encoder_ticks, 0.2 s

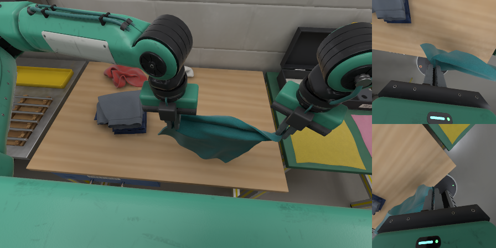R joints 109 57 -98 142 -77 87 -61, 356 -211 1072, 0 -1 -100, -57 -82 0, 4. L joints 94 28 -83 132 99 -94 104, 359 57 1070, 0 0 -100, -1 -100 0, 7. Torso joints 661. Base. Head 5 57. Camera 124 5 1438, 54 5 -84, 9 -100 0
3289,2695,938,3662,1167,3043,1352,4,3123,2367,1101,3555,3170,982,3236,7,661,0,0,2048,2104,2697

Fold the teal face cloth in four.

3256,2692,921,3674,1121,3026,1350,0,3096,2366,1073,3572,3126,996,3252,7,661,0,0,2048,2104,2697
